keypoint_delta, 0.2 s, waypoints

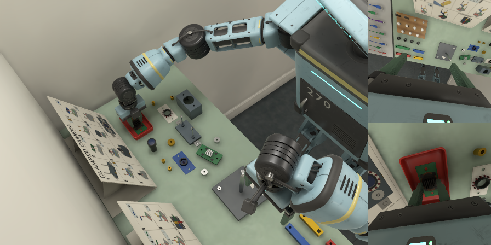R -311 1182 806, 0 100 -1, 81 0 58, 33. L 120 803 305, 0 100 0, -58 0 81, 110. Base. Camera 1208, -8 83 55, 100 9 0

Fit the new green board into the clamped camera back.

R501477500 L500500500 B500500500
